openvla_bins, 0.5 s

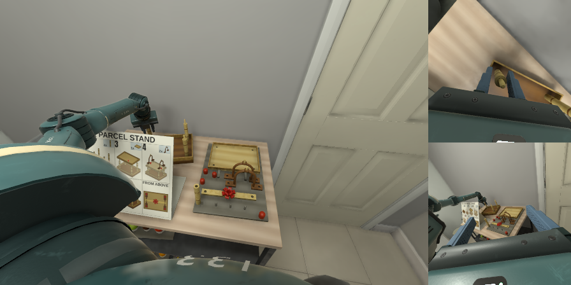R 370 132 169, -49 -51 71, 87 -22 44, 110. L -334 -62 832, -14 48 86, 93 -23 28, 32. Base. Head 34 40. Camera 1411, 0 -76 -65

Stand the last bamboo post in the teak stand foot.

128 128 128 128 128 128 255 130 118 110 128 128 128 74 128 128 128 128 128
